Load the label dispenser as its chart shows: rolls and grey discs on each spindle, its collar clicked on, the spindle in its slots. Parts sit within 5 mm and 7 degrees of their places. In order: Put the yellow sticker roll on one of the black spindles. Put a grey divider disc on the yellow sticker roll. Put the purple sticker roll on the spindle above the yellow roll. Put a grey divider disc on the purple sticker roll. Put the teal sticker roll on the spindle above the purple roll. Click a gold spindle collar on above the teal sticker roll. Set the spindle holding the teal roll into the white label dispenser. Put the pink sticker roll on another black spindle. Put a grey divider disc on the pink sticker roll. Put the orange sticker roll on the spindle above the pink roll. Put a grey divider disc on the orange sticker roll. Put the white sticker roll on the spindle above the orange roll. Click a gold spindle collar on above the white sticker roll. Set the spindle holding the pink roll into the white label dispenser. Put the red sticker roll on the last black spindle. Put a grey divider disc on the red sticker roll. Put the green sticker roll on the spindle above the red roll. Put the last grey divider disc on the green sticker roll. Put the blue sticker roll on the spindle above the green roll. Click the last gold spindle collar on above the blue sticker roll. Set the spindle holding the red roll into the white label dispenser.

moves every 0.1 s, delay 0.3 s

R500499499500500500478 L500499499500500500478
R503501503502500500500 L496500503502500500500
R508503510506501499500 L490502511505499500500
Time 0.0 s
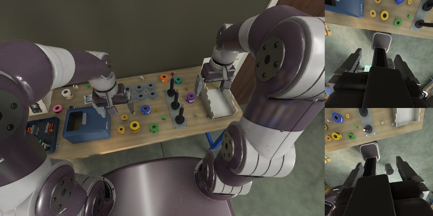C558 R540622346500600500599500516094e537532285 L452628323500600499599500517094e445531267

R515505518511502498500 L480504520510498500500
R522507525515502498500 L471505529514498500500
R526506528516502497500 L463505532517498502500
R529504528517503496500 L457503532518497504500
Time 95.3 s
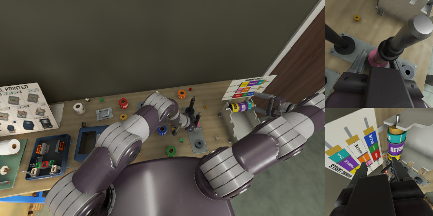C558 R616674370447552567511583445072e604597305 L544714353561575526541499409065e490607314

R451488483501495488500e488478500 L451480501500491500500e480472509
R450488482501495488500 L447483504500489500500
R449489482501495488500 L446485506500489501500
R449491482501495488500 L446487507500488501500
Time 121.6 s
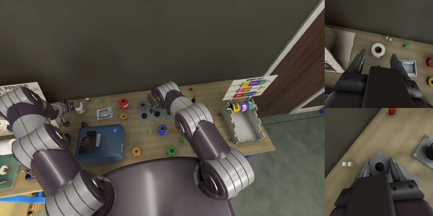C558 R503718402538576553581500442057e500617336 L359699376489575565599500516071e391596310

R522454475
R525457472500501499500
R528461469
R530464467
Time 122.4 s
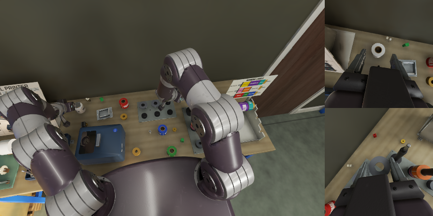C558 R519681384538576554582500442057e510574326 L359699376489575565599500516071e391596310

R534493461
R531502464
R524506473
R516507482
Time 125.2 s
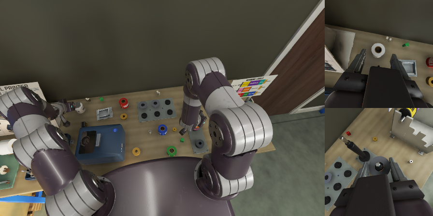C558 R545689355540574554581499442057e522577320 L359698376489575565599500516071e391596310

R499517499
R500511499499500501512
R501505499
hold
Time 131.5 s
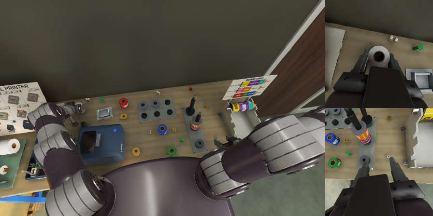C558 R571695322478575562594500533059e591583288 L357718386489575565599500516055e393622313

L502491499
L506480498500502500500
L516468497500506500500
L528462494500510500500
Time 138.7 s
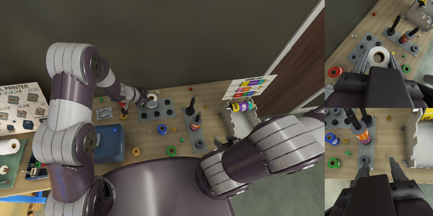C558 R571695322478575562594500533059e590583288 L481666365554575538557500418055e447560313

L553494488500511499500
L553495488500511499500
L553498488500511499500
L552501488500511500500
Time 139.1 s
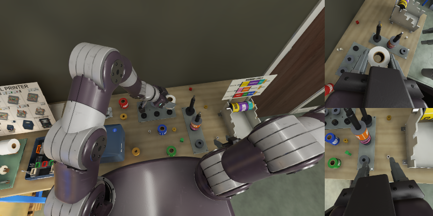C558 R571695322478575562594500533059e590583288 L507663360559576527541500409055e460559310

L550505489500511500500
L545507490500509499500
L534506492501507499500
L522504494501505499500
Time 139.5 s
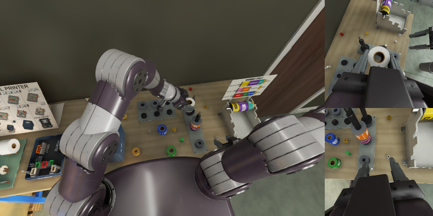C558 R570695322478575562594500533059e590583288 L530663355563576517526500403055e472562309

L510502496
hold
hold
hold
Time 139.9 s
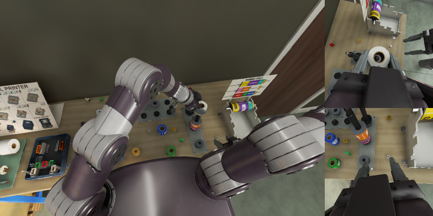C558 R570695322478575562594500533059e590583288 L543666353564576511516500401055e480569309

hold
hold
hold
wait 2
L498508499500500497500
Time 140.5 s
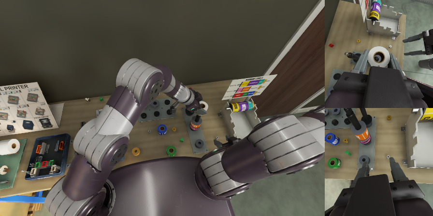C558 R570695322478575562594500533059e590583288 L544666353565575511516500401055e481569309

L498518500500500493500
L497521500501500492500
L497519499502500493500
L496515499501500495500
L496510499
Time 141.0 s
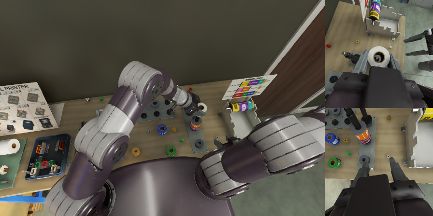C558 R570695322478575562594500533059e590583288 L543672353569571511516499401055e481573311

L498507498
L500505498
L502503499
L503502499500500501500
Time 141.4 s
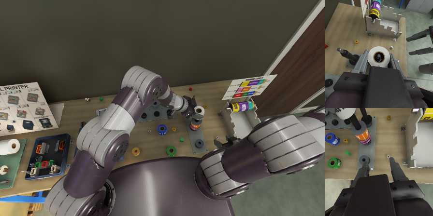C558 R570695322478575562594500533059e590583288 L542678353573567512516499401055e480580315

L502504499499500505500
L500505499499500508500
L499502499500500506500
hold
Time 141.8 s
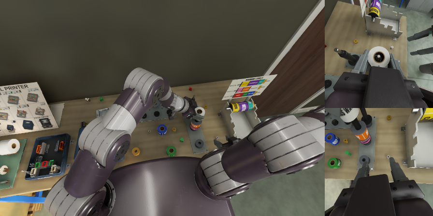C558 R570695322478575562594500533059e590583288 L543680353572568511516499401055e481581315

hold
L499499499
L499500499
L500506499
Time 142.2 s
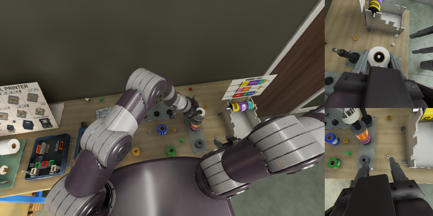C558 R570695322478575562594500533059e590583288 L543681353567573511516500401055e483581314

L500513499500500501500
L500518499499500502500
L500519500500500502500
L499515500
L499510499500500501510
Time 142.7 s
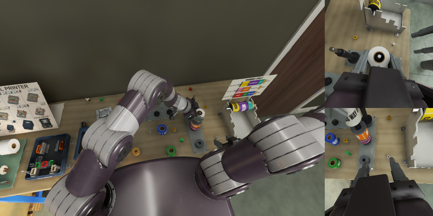C558 R570695322478575562594500533059e590583288 L544685353567574511516500401055e484584315

L499505499
hold
hold
hold
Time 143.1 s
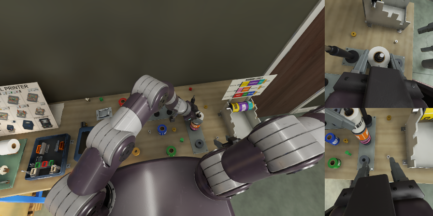C558 R570695322478575562594500533059e590583288 L544692353565575510516500401065e485590316

hold
R491497499498497499500 L493493498
R481495498495493498500 L485487497500499500506
R471493498493489496500 L474484499500498499500
R465492498491486495500 L464485503500497499500
R462491498490484495500 L455490508500496500500
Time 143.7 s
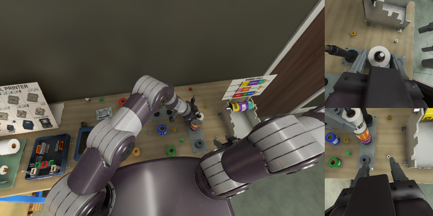C558 R569695322477576561594500535059e589582289 L543691353565576510516500401065e484589316

R462491499491484495500 L451496511500494501500
R462490499492484494500 L450499514500494500500
R462490499493484494500 L450502514500494500500
R461490499494484495500 L450503514500494500500
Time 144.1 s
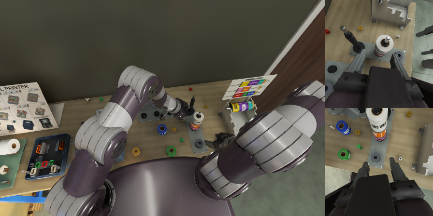C558 R555692322472585545585500553059e577574299 L528686355565575513520500402071e476581318

R460490499495483495500 L450504515500493501500
R459491500496482496500 L450504515500493501500
R457491501497482497500 L451504515500494500500
R456492501498481497500 L451505515500494500500
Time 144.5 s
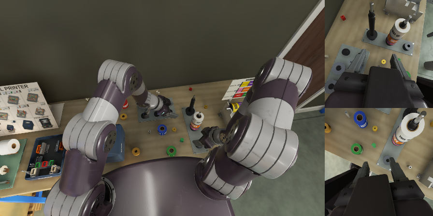C558 R538688322472592528570500571059e556565308 L507686361563575519529500404071e462579322

R455494501499481499500 L450505516500493501500
R454495501500481501500 L451505516500493501500
R454496501500481503500 L452505515500493500500
R454499501501482505500 L451505516500494500500
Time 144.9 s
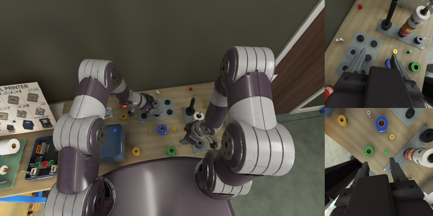C558 R520684322473595516548499588059e536560310 L486688368561575525539499408071e448581325

R455502500501482506500 L451506516500494501500
R456505499501482507500 L452507515500493501500
R458508498500483509500 L452506516501493500500
R460511497500484510500 L452507516501493500500
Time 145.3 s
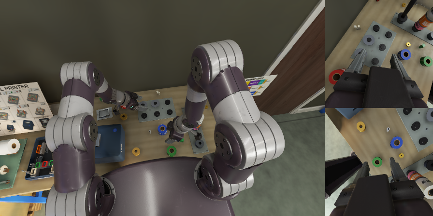C558 R500683323467594507521500598059e521559312 L464691375559575531547499412071e434585326

R463514497500484511500 L453508516500493501500
R466518496499484511500 L456508515500494501500
R470521494498484512500 L460508513500494501500
R474524493497485512500 L470507510
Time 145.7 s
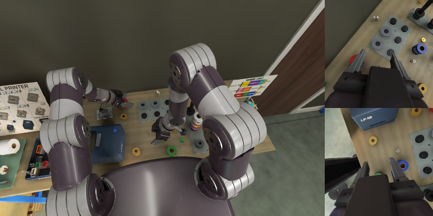C558 R483686322458591499498500600059e510565316 L445694381556575536555499416071e421592326

R478525493497486511500 L482505506501497500500
R485520494497489509500 L492502503
R491515495498492507500
R497508497499496505500
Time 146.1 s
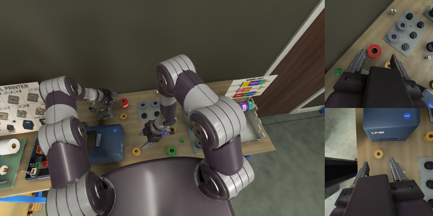C558 R467696319445582483471500596059e503579323 L425698388552575540562499422071e412600324

hold
hold
hold
hold
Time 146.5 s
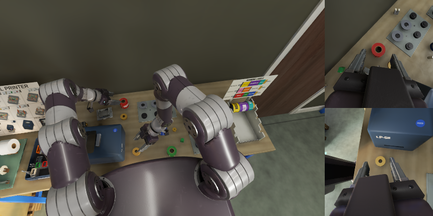C558 R461703317440576473459500591059e501590327 L423699389551575542563499423071e411602324

hold
R501499500 L502498499
R501499500 L503498499
hold
hold
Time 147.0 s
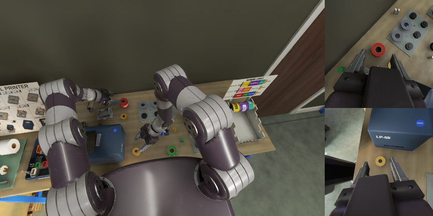C558 R462703318440575473459500591059e501590327 L423699389551575542563500423071e411602324

hold
R499508499
R497518498
R493527495
R490532494
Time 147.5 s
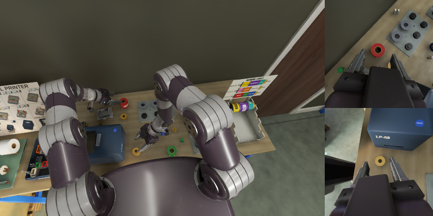C558 R462703318440575473459500591059e501590327 L423699389551575542563500423071e411601324

R490529494
R492521495
R494515496
R495512497
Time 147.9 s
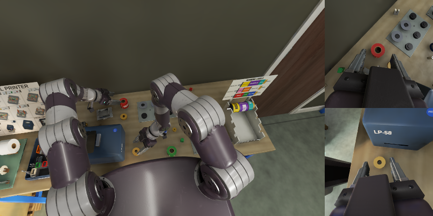C558 R458714316440575473459500591059e497602327 L423699389551575542563500423071e411601324

R498507498
hold
hold
R501499499500500500471
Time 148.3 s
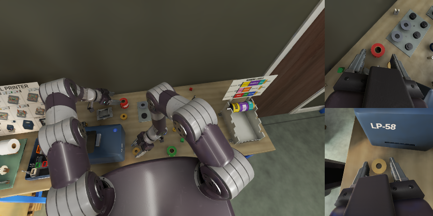C558 R455722315440575473459500591059e494610326 L423699389551575542563500423071e412601324

hold
hold
hold
hold
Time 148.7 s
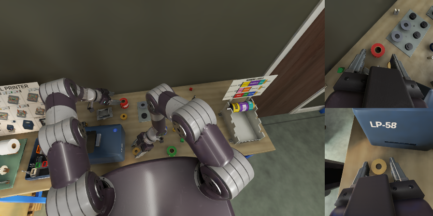C558 R455723315440575473459500591057e494610326 L423699389551575542563500423071e411601324

hold
R503490500
R506480502501502500500
R514471506500507500500
R523465510500511500500
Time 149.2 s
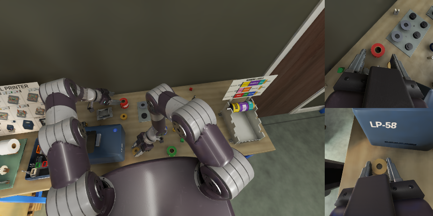C558 R455723315440575473459500591042e494610326 L423699389551575542563500423071e412601324

R531463513500513500500
R536464515499514500500
R538466517499514500500
R539468518500514500500
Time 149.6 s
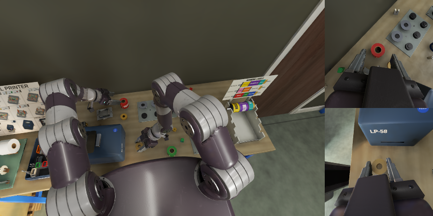C558 R462709318437576482471499596042e499598327 L423699389551575542563499423071e412601324

R540470517500515500500
R541470517500515500500
R542471518500515500500
R543472519500515500500
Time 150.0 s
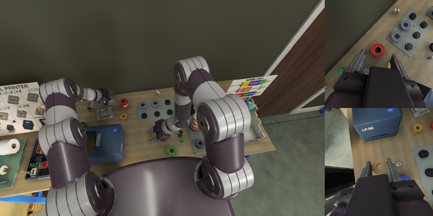C558 R479695326435576495493500600042e515583329 L423699389551575542563500423071e411602324

R543474519500514500500
R544475520499514500500
R545477520499515500500
R546479520500515500500
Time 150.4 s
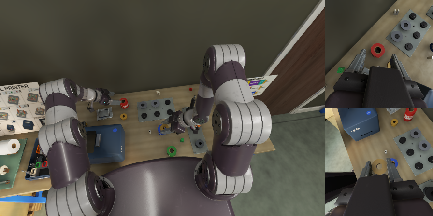C558 R497682335435575511515499599042e534570326 L423699389551575542563500423071e411602324

R547481521500515500500
R548485521500515499500
R546493520500514499500
R543499519500513500500
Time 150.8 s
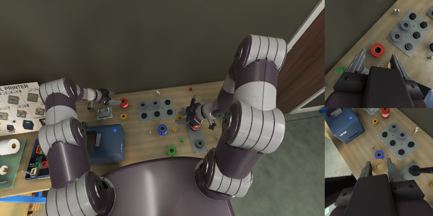C558 R517672344439575524537500593042e549561320 L423699389551575542563500423071e411602324

R534502515500510500500
R523504509500507499500
R511503505
R503500501
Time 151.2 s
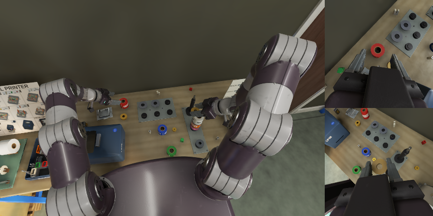C558 R534669352444575535553500585042e560558316 L423699389551575542563500423071e411602324

hold
hold
hold
hold
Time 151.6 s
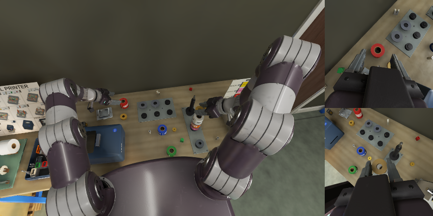C558 R540671355447576538558500581042e563560316 L423699389551575542563500423071e411601324

hold
R499500498
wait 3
R506505499502501502500
R510511499504501504500
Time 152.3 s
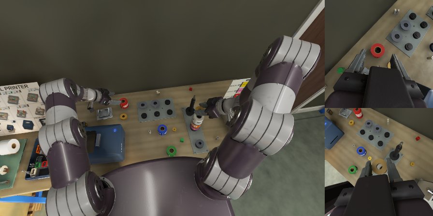C558 R540671355447576538558500581042e563560316 L423699389551575542563500423071e411602324

R508513499505500506500
R504512499505500506500
R502510498503500504500
R500508497
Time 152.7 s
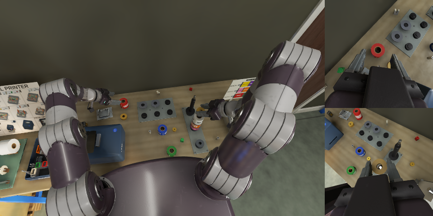C558 R543674355444572541559499581042e567563317 L423699389551575542563500423071e411602324

R499506498
R499504499
R499502500
R498502501500500499500
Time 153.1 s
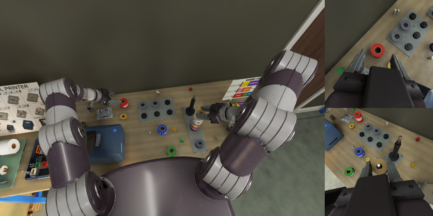C558 R543679354440567543558500581042e572571319 L423699389551575542563500423071e411601324

R499504500498500496500
R500505499495500493500
hold
R500500499499500498500
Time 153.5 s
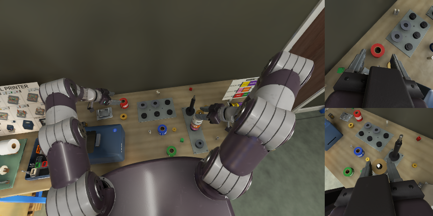C558 R543681355441568543558499581042e572572320 L423699389551575542563500423071e411601324

hold
hold
R500502499499500499500
R500506499
